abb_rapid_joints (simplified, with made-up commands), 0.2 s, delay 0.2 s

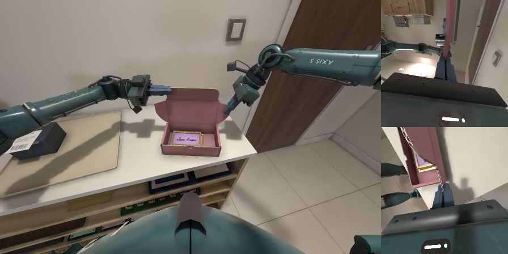R joints 108 41 -110 86 -55 66 -51, 526 -140 134, 3 45 -89, 100 -6 0, 2. L joints 80 45 -86 79 -4 59 73, 529 75 215, -5 -100 0, 98 -5 22, 2. Torso joints 350. Base. Head 0 43. Camera 112 0 433, 73 0 -68, 0 -100 0
T_ROB_R: MoveAbsJ [108.5,41.3,-109.7,86.2,-55.1,65.5,-50.5], v10, fine, tool0;
T_ROB_R: g_MoveTo 2.2;
T_ROB_L: MoveAbsJ [80.3,44.9,-85.5,79.0,-4.4,58.7,73.4], v10, fine, tool0;
T_ROB_L: g_MoveTo 1.9;
Set_torso [350.1];
Set_base [0.0,0.0,0.0];
Set_head [0.0,43.0];

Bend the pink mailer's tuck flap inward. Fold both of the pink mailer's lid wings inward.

T_ROB_R: MoveAbsJ [108.4,41.2,-109.6,86.1,-54.9,65.5,-50.6], v10, fine, tool0;
T_ROB_R: g_MoveTo 0.0;
T_ROB_L: MoveAbsJ [69.8,47.9,-74.7,86.1,-12.9,56.0,25.5], v300, fine, tool0;
T_ROB_L: g_MoveTo 0.0;
Set_torso [348.9];
Set_head [0.1,43.0];
